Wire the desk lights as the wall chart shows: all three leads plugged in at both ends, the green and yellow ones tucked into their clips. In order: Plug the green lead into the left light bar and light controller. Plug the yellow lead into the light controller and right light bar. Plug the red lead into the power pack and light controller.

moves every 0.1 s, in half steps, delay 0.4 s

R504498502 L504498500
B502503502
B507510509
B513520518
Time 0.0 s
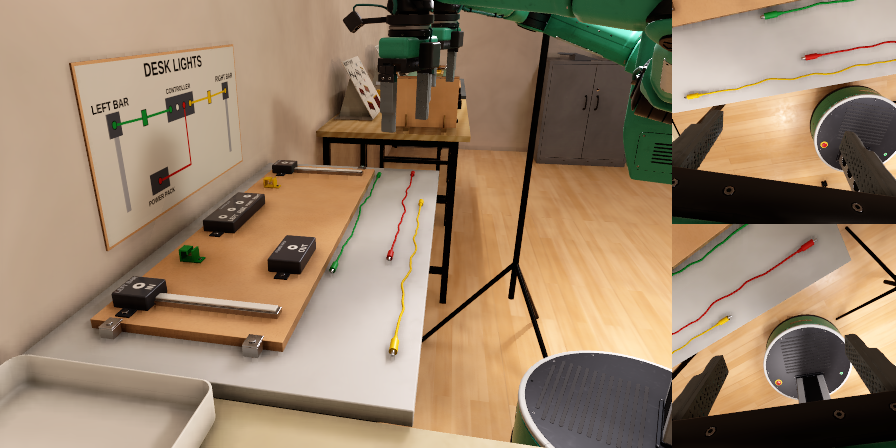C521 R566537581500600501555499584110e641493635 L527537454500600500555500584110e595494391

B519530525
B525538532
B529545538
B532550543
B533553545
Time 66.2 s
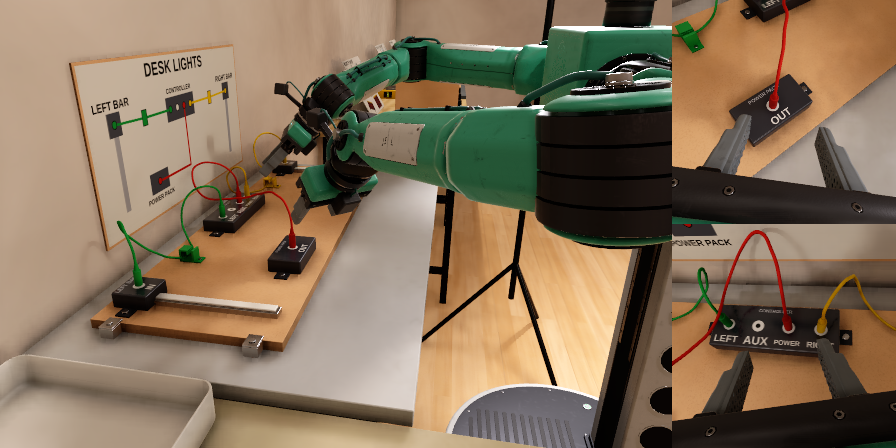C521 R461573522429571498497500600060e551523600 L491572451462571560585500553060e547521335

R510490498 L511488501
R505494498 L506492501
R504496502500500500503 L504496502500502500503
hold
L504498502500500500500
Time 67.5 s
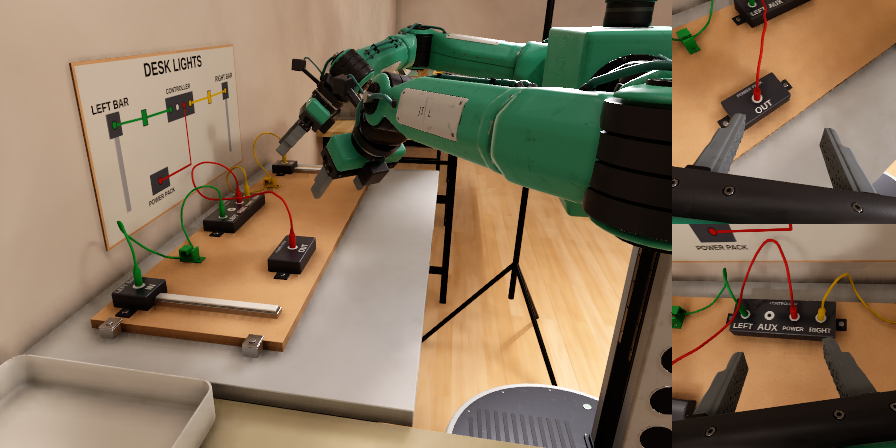C521 R470563520430571497497500600071e554515603 L499562449463571560585500553071e555520331

hold
hold
hold
hold
hold
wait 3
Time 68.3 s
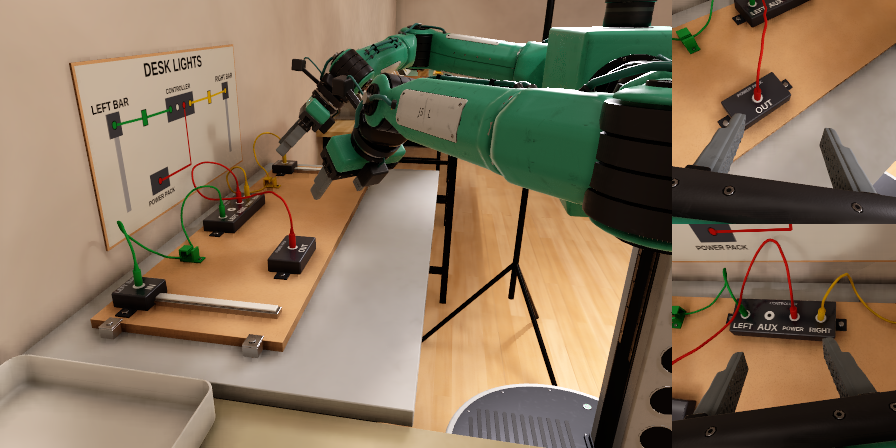C521 R470563520430571497497500600071e554515603 L499562449463571560585500553071e555520331

hold
hold
hold
hold
hold
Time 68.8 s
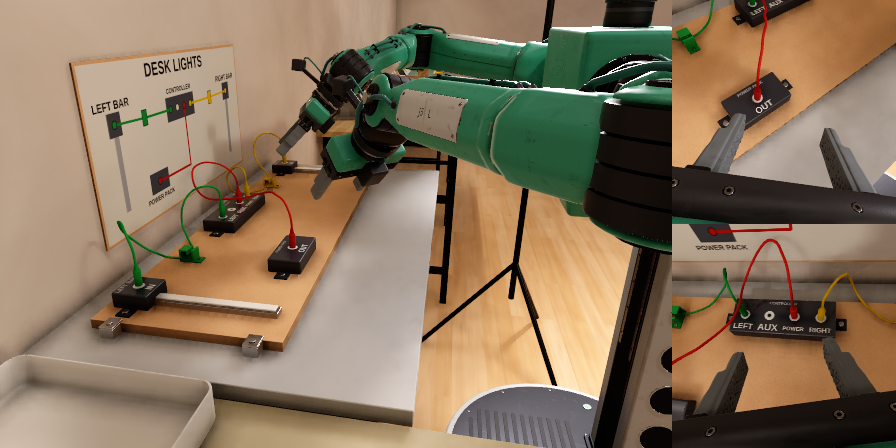C521 R470563520430571497497500600071e554515603 L499562449463571560585500553071e555520331

done
